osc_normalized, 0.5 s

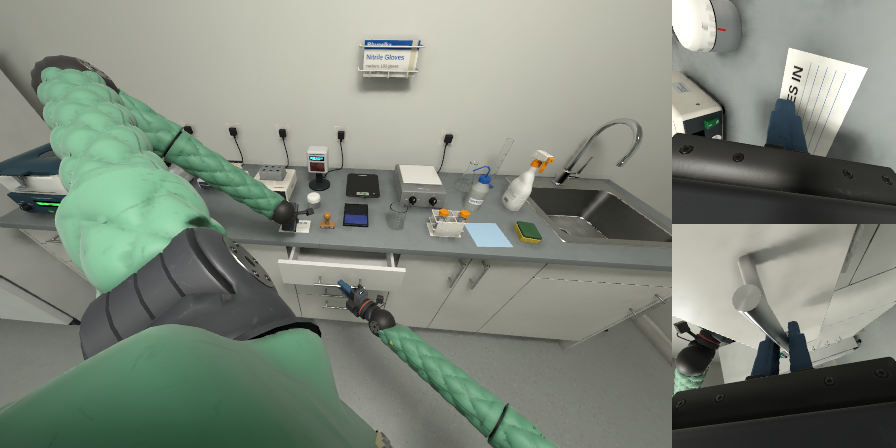R 439 432 36, 1 99 -11, -11 -11 -99, 12. L 444 738 161, 45 46 -77, -55 -54 -64, 0. Camera 112 73 803, 47 57 -68, 77 -64 0

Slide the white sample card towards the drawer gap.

[0.001, 0.004, -0.005, -0.008, 0.004, 0.007, 1.00, -0.002, 0.001, -0.015, 0.000, 0.000, 0.001, 1.00]
